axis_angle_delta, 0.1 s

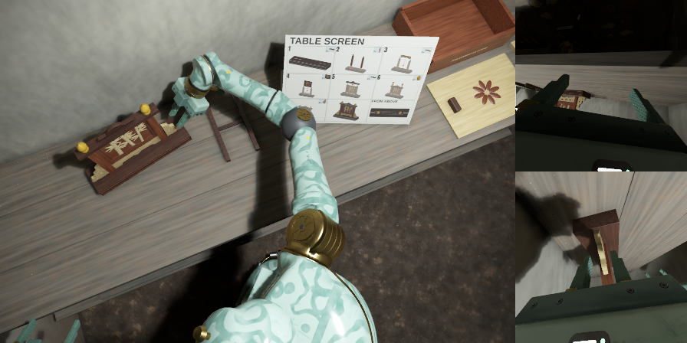R 575 -434 99, 33 56 -76, -86 51 0, 34. L 608 233 71, 28 -65 -71, 92 40 0, 110. Base. Camera 152 -110 1212, 11 -24 -96, -91 -42 0

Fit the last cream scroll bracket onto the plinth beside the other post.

right position: -0.5 -0.3 0.7; rotation: -0.66 -0.69 -0.31 0.1
left position: 0.0 0.0 0.0
